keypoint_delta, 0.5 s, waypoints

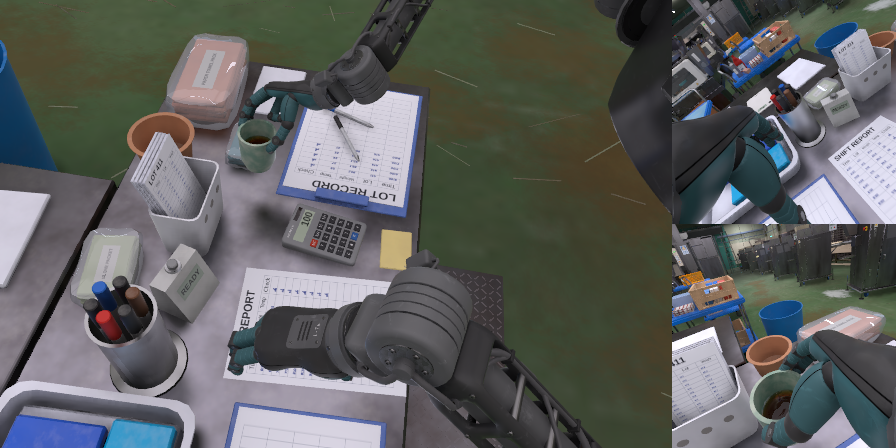R -101 691 706, -53 72 -45, -64 1 77, 63, tips 14 7 124, 24 84 125, 6 85 125, -10 41 57. L -12 579 232, -2 100 4, 97 3 -24, 96, tips 15 12 123, 21 -106 124, 4 -106 125, -13 -107 122. Base. Camera 846, 5 81 59, 100 -6 0

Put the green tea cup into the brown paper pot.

R429474578479502520507501504t503520499i499490499m500491498r500500500 L500500500499500500499500500
